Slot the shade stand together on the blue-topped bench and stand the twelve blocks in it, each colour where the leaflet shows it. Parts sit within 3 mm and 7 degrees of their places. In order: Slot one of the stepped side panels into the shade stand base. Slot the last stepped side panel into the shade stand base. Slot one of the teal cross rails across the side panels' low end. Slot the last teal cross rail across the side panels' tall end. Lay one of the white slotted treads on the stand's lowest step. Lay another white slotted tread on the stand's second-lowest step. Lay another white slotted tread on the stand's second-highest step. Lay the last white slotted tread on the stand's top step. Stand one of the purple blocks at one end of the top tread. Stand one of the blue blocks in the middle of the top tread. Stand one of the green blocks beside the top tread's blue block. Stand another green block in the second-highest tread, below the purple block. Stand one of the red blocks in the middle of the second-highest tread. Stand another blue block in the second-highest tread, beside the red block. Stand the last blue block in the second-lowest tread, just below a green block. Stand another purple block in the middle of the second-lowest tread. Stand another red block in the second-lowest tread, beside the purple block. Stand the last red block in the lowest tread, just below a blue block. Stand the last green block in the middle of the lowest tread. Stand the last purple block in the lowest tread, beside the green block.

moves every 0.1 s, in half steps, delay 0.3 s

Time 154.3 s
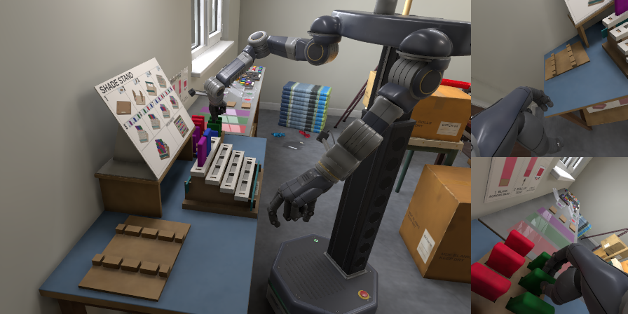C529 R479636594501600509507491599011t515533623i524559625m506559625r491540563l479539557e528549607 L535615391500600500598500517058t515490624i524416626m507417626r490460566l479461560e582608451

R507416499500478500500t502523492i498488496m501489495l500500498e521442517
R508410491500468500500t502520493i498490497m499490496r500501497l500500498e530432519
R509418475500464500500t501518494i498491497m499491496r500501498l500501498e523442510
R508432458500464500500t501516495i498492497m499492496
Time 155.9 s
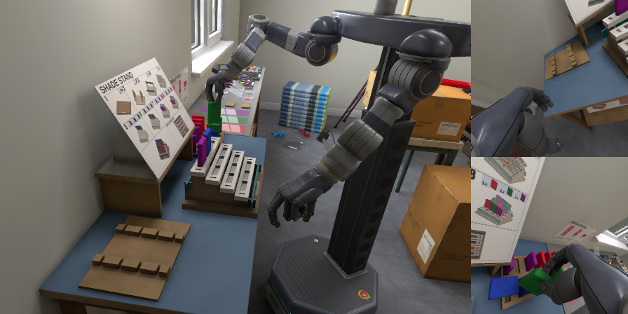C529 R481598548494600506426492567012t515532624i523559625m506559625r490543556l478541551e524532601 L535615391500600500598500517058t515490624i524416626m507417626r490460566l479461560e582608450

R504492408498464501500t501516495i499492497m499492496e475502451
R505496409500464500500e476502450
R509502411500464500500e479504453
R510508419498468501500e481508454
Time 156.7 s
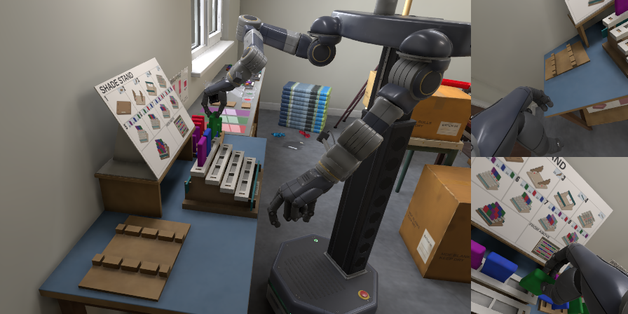C529 R482597508492600503402491520012t515532624i523559625m506558625r490543556l478541551e513532579 L535615391500600500598500517058t515490624i524416626m507417626r490460566l479461560e582608450

Ri499491497
Rt502520493
Rm500490496
hold
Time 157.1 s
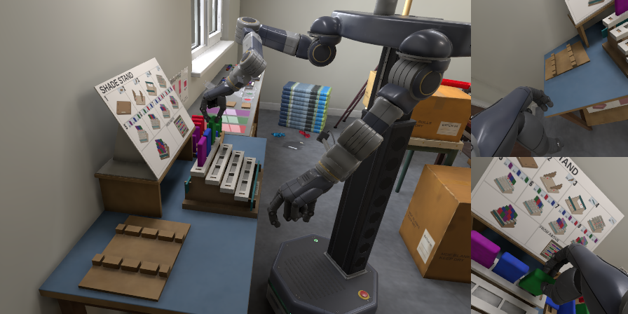C529 R481599505492600502401492515012t515532624i524559625m506559625r490543556l478541551e512533577 L535615391500600500598500517058t515490624i524416626m507417626r490460566l479461560e582608450

hold
R501500502
Rt501518494i498492497
hold
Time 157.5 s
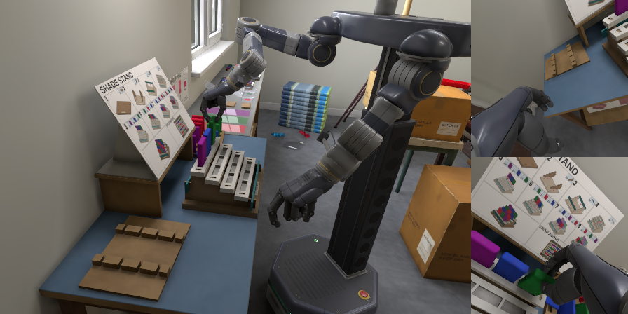C529 R481599505492600502401492515012t515532624i524558625m507559626r490543556l478541551e512533577 L535615391500600500598500517058t515490624i524416626m507417626r490460566l479461560e582608450

Rt502517494m499491496
hold
R500500500500502500500
R496506501502504499500t502518494
R496510501502504496500
R498508501
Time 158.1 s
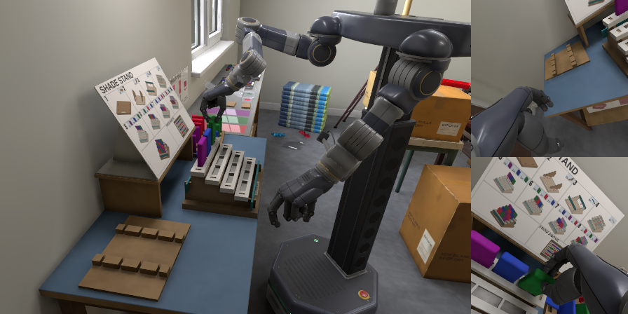C529 R481599505492600502402492515012t515532624i524558625m507559626r490543556l478541551e512533577 L535615391500600500598500517058t515490624i524416626m507417626r490460566l479461560e582608450

R503508500
R503510500
R503510500
R501510502
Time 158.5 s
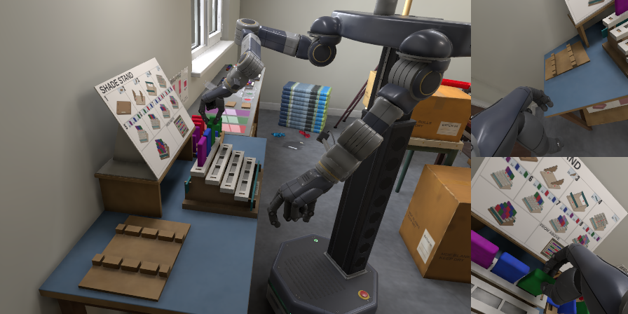C529 R480601505494600503402494518012t515532624i524559625m507559626r490543556l478541551e511535576 L535615391500600500598500517058t515490624i524416626m507417626r490460566l479461560e582608450

R501506502
hold
hold
R503500500t501514496i499494498m499493497
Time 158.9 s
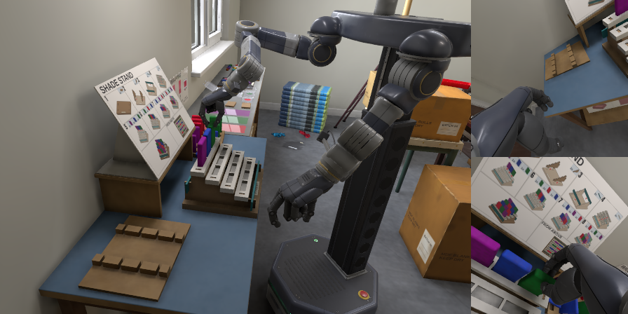C529 R480604505494600503402494518012t515532624i524559625m507559626r490543556l478541551e511536576 L535615391500600500598500517058t515490624i524416626m507417626r490460566l479461560e582608450

Rt500505499i500498499m500497499
R503498500t500499500i500501500m500501500
Rt500498500i500502500m500502500
Rt500497500i500503500m500503500
Rt500496500i500504500m500504500
Rt500489500i500513500m500513500r500500503l500500503
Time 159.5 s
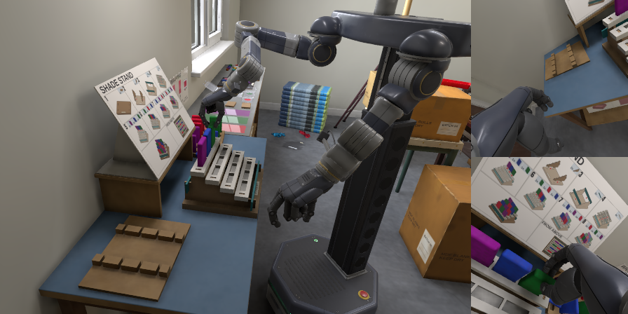C529 R481604505494600503402494518015t515530624i524560625m507560626r490543556l478541551e511536576 L535615391500600500598500517058t515490624i524416626m507417626r490460566l479461560e582608450

Rt500492500r500499504l500499503
Rr500498507l501498506
Ri500503500r500499504
Rt501499500r500501503l500500503
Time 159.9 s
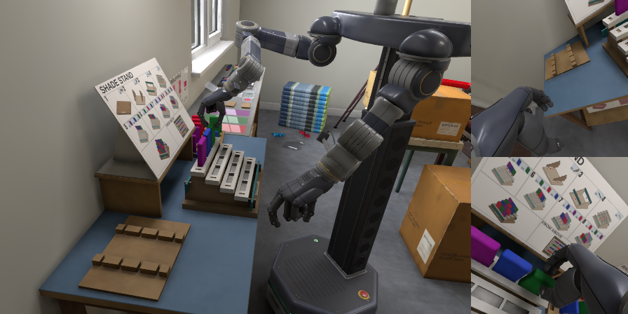C529 R480604505494600503402494518026t514525624i524566625m507566626r490543557l478541552e511536576 L535615391500600500598500517058t515490624i524416626m507417626r490460566l479461560e582608450

Rr500500502l500500502
Rl500500502
hold
R501494502r500499501
R503478500r500499501
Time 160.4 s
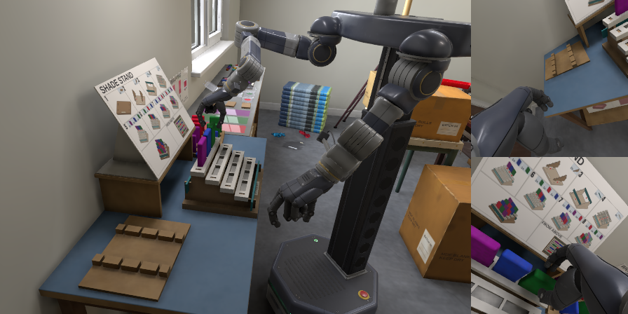C529 R480604505494600503402494518040t515520624i524574625m507574626r490542563l478540558e511536576 L535615391500600500598500517058t515490624i524416626m507417626r490460566l479461560e582608450

R502462503r500499501e504476502
R505462516500492500500
R509470531500482500500
R507488548498472501500
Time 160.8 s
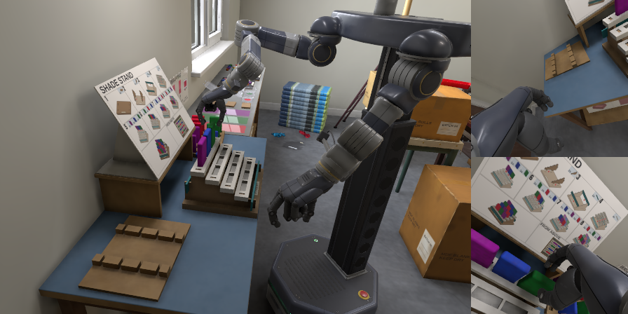C529 R480601505494600503402494518040t515519624i524574625m507574626r490540565l479539559e511536576 L535615391500600500598500517058t515490624i524416626m507417626r490460566l479461560e582608450

R506502559498466501500
R504514563500464500500e551498592
R502518562500464500500
R498522560498464501500
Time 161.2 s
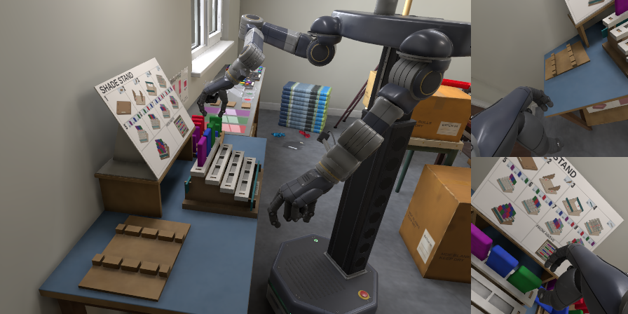C529 R481596513493600501400493502040t515519624i524574625m507574626r490540566l479539559e516531587 L535615391500600500598500517058t515490624i524416626m507417626r490460566l479461560e582608450

R497524558497464500500
R497526558499462498500e565504564
R497526558500462500500e560490547
R500526558498464501500e554482534
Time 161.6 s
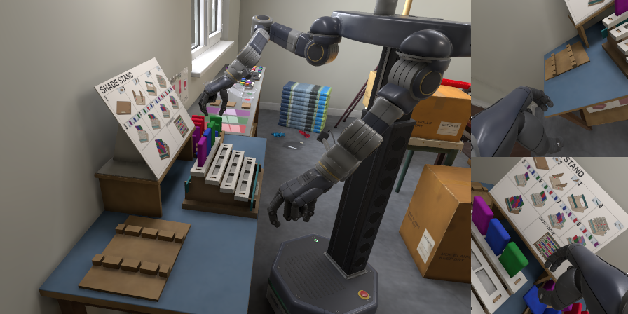C529 R481601526493600499404493474040t515519624i524574625m507574626r490540566l479539559e529532606 L535615391500600500598500517058t515490624i524416626m507417626r490460566l479461560e582608450

R500526556498464501500e547478527
R501522553500466500500e534480517
R497520551500468500500e533508523
R497522551498468501500e543566535
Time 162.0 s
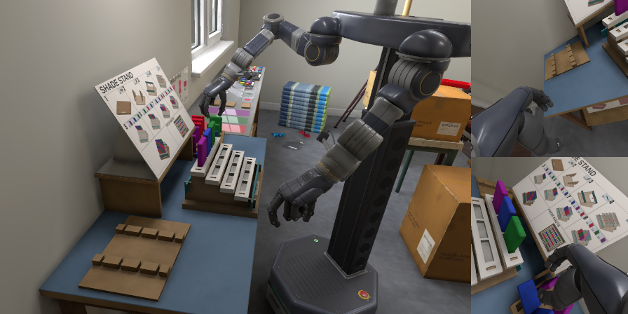C529 R481607539494600497414493449040t515519624i524574625m507574626r490540566l479539559e543531617 L535615391500600500598500517058t515490624i524416626m507417626r490460566l479461560e582608450

R499524554498466501500e544602534
R500526558500464500500e543600525
R500528558501462502500e529584511
R499530557500460503500e516572500
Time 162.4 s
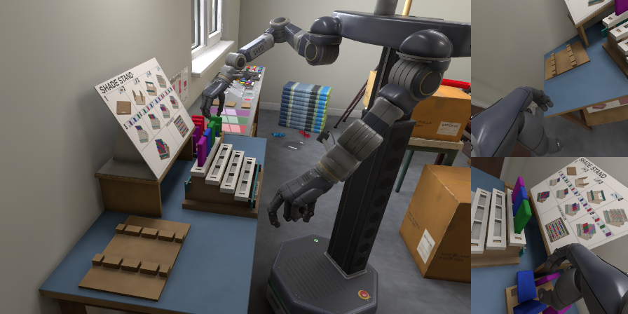C529 R480612550495600494429492430040t515519624i524574625m507574626r490540566l479539559e551535623 L535616391500600500598500517058t515490624i524416626m507417626r490460566l479461560e582608450

R499528557500460500500
R498526560500462500500
R498526560500462500500
R500526558500464500500
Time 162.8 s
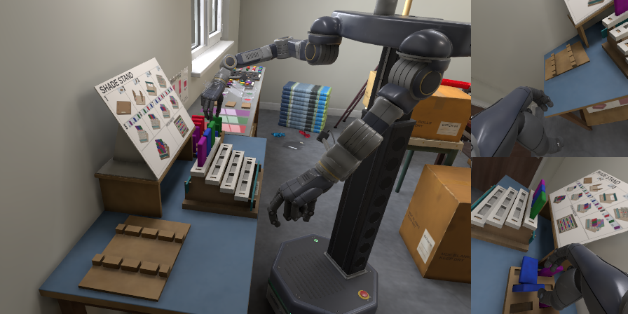C529 R480618562496600493449492414040t515519624i524574625m507574626r490540566l479539559e559554626 L535615391500600500598500517058t515490624i524416626m507417626r490460566l479461560e582608450

R499524557501464502500e469514483
R499524547501468502500e469508483
R500526533500478500500e470506485
R502520519500488500500
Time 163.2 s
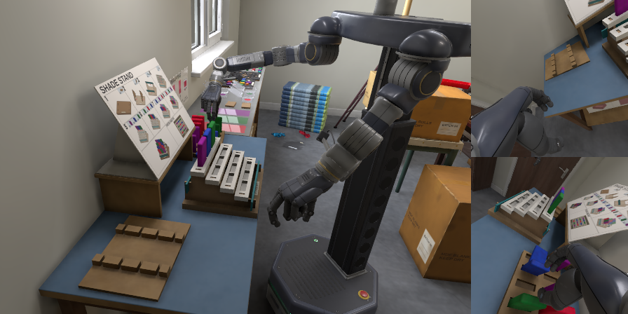C529 R479624575498600491475491404040t515519624i524574625m507574626r490540566l479539559e557563624 L535615391500600500598500517058t515490624i524416626m507417626r490460566l479461560e582608450

hold
R503500500
hold
hold
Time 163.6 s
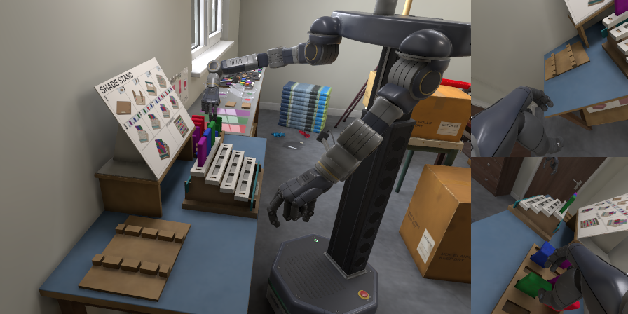C529 R479630583499600490492490401040t515519624i524574625m507574626r490540566l479539559e552564621 L535615391500600500598500517058t515490624i524416626m507417626r490460566l479461560e582608450

hold
Re499514496
R502498499500498500500e500530490
R502504499t500506500i500493500m500492499e501530489
R500516497t500512500i500488500m500487499
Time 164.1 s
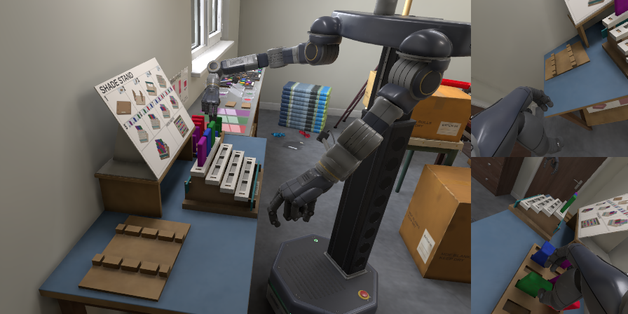C529 R479630583499600491492491401040t515519624i524574625m507574626r490540566l479539559e551565621 L535615391500600500598500517058t515490624i524416626m507417626r490460566l479461560e582608450

R500526497503500500500i500488500m500487500
R502526499t500511500i500494500m500495500
R503520498t500503500i500495500m500496500
Rt500501499i499498499m499497499
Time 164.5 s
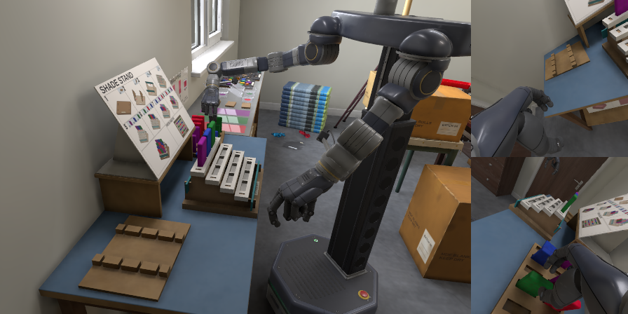C529 R478632583499600490493490401028t515525624i524568626m507567625r490540566l479539559e552570619 L535615391500600500598500517058t515490624i524416626m507417626r490460566l479461560e582608450

R503502500t502516493i498490496m499489495r500501498l500500499
R503500500t504531486i497485494m499484492r500500497l501500497
Rt504536483i497483493m499483491
Rt505536482i497482493m499482491r500500497l501501497
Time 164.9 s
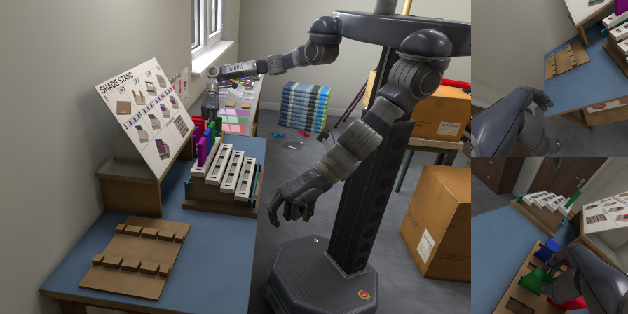C529 R478636583499600492493492401015t515531624i524561626m507561626r490540566l479539559e551572618 L535615391500600500598500517058t515490624i524416626m507417626r490460566l479461560e582608450

R502492499t504535483m498483491r500500497
R502476499t504532485i498484494m497484492r500500497l500500498
R505458496498502501500t503529487i498487495m496485493r500500497l500500498
R511440489498508501500t503525490i498488496m499487494l500500498e518476519
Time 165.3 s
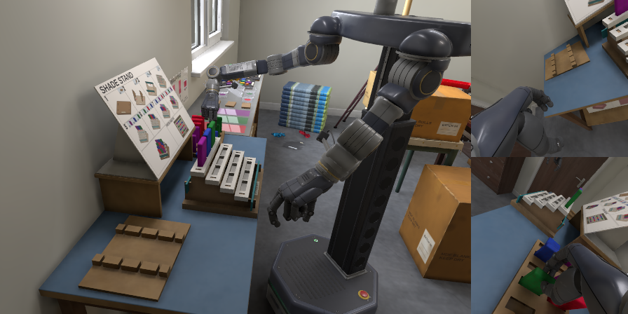C529 R478636583499600492493492401011t515533623i523559625m507559624r490540563l479539557e551572618 L535615391500600500598500517058t515490624i524416626m507417626r490460566l479461560e582608450

R518426478498516501500t503522491i498490496m498489494r500501498l500501498e530472525
R525416460498524501500t503519493i498491497m498490495r499501498l500501498e545470528
R530414441498532501500t502518494i498492497e548472526
R529420427498536501500m499491496r499501499e543468522
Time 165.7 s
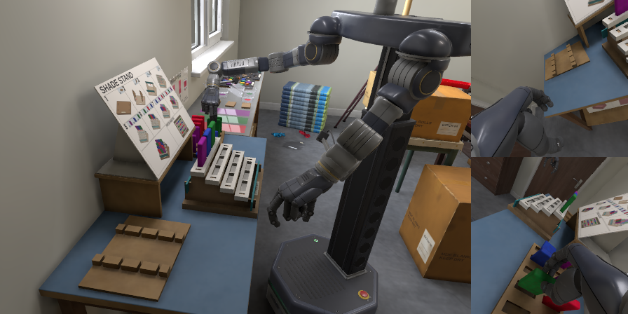C529 R479628582499600491491491401011t515533623i524559625m508559625r491540559l479540554e554569621 L535615391500600500598500517058t515490624i524416626m507417626r490460566l479461560e582608450

R523432416498538501500t502519493m499490496l500501499e525464516
R519446407498536501500t503521492i499491496r500502499e506460511
R516456401498536501500t503522491i499490496m499489495e485450504
R516464396497536502500t503524490i498489495m499488494e466438496
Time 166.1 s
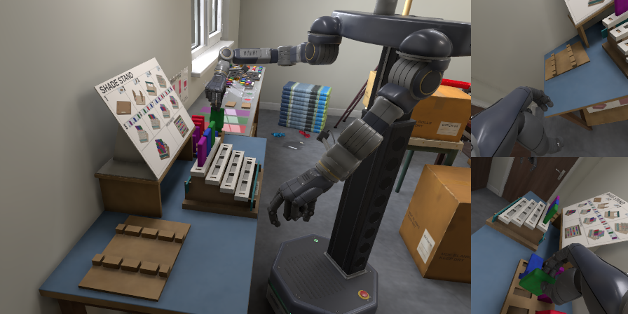C529 R483613573496600491472490404012t515532624i523559625m507559625r490541557l478541552e564562626 L535615391500600500598500517058t515490624i524416626m507417626r490460566l479461560e582608450

R517470398497536502500t503527489i498486495m498485493e451432490
R522480404497532502500t503527489e443422479
R524484410497530502500t503528488
R525488412498530501500t503527489i497487495m500486494
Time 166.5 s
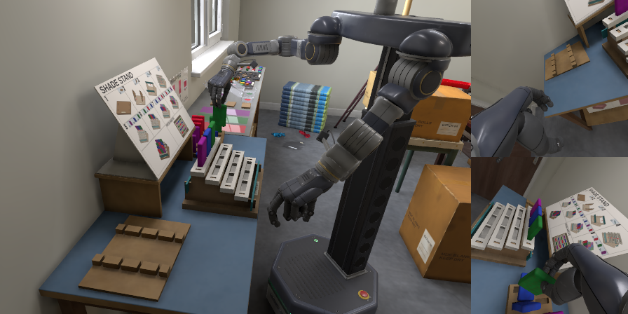C529 R487601549492599492444489418012t515533623i524559625m507559625r490543556l478542551e561550627 L535615391500600500598500517058t515490624i524416626m507417626r490460566l479461560e582608450

R527490411498532501500t503525490i497488496m501487494
R524492408497536502500t503524491i497489496m500488494
R523494403497540502500t502522492m499489495e385530405
R520500403497540502500t502521493i499490497e386524376
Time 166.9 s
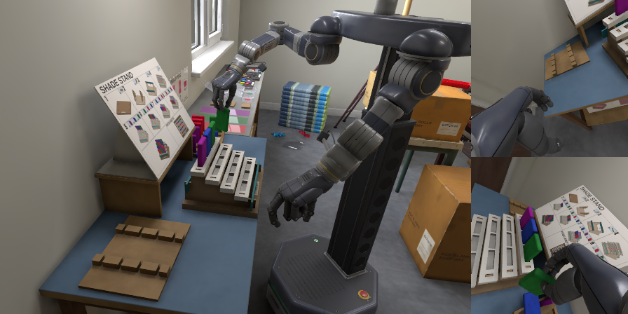C529 R491597529489599494427488432011t515533624i524559625m505559625r490543556l478542551e547538621 L535615391500600500598500517058t515490624i524416626m507417626r490460566l479461560e582608450

R517506405498538504500t501520493m500490495e399520358
R511512407498538504500i499491497e420522352
R504516411500538503500t501518494m500491496e440524349
R498520416500538503500t501517494i498492497e461522356
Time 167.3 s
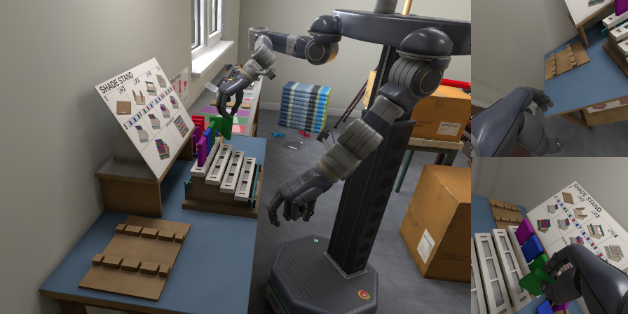C529 R495597508486599495412486455012t515532624i523559625m506559625r490543556l478542551e523544601 L535615391500600500598500517058t515490624i524416626m507417626r490460566l479461560e583608451

R492520418498538501500m499492496e480522361
R487516419498538501500i499493497e493520374
R487514419498536504500e505518377
R488512433498530504500t501520493i499491496m499490495e513514396
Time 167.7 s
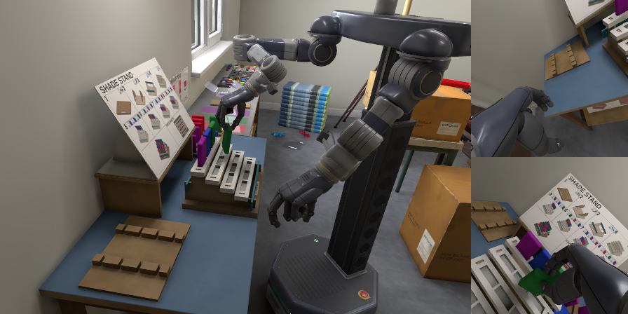C529 R496600488484599499403484483012t515532624i524559625m507559625r490543556l478542551e509549569 L535615391500600500598500517058t515490624i524416626m507417626r490460566l479461560e582608451

R490514455498522501500t501522492i498489496m499489495
R490512477498512501500t502523491m499488494
R495504494t502524490i498489496
Ri498488496
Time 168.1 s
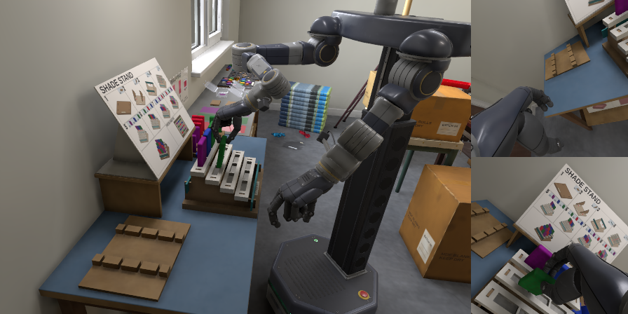C529 R492604471482598503402482510012t515532624i524559625m506559625r490543556l478542551e509553543 L535616391500600500598500517058t515490624i524416626m507417626r490460566l479461560e582608450

Rt502524491
hold
R500502503499500498500
R495506504498498497500t501522492i498489496m500488495
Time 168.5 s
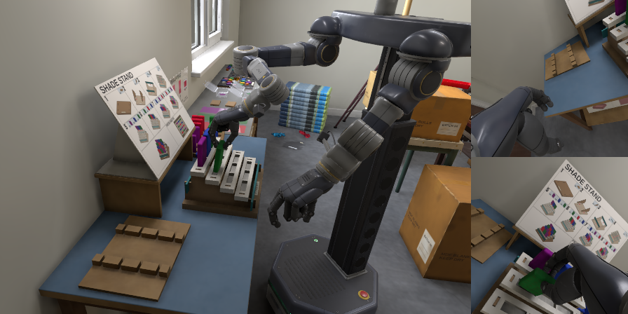C529 R491606468482598503403482515011t515533623i524559625m505559625r490543556l478542551e510554539 L535615391500600500598500517058t515490624i524416626m507417626r490460566l479461560e582608450

R495508504499498496500
R497508502t501520493i498490497m500489496
R500508503m500490495
R501510502t501519494i499491497
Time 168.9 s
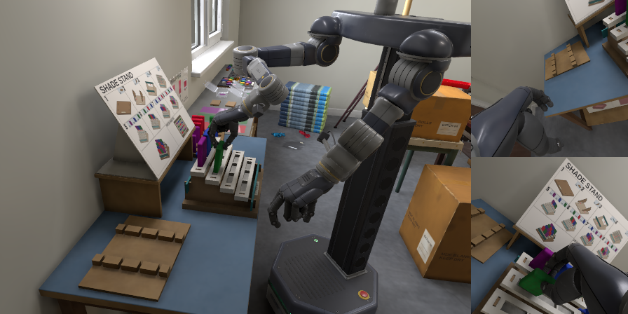C529 R490607468483599502403483515012t515532624i524559625m506559625r490543556l478542551e510554540 L535615391500600500598500517058t515490624i524416626m507417626r490460566l479461560e582608450

R501510502t501517495i499492497m499491496
R501508502i499493497m499492496
R500506503t501516495i499494498m499493497
Rt501515495
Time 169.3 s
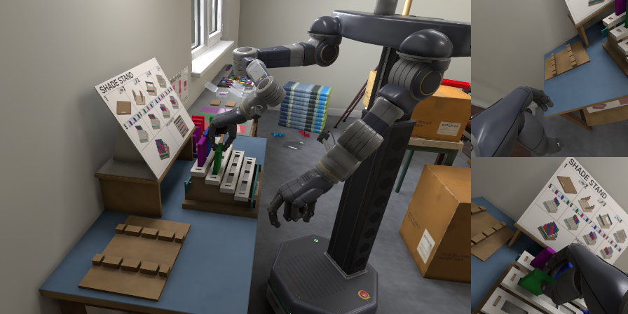C529 R489609468484599502402484514012t515532624i523559625m507558625r490543556l478542551e510556540 L535615391500600500598500517058t515490624i524416626m507417626r490460566l479461560e582608450

Rt501516495
Rt501517494i499493497m500492496
hold
Rt500509498i499496499m500495498
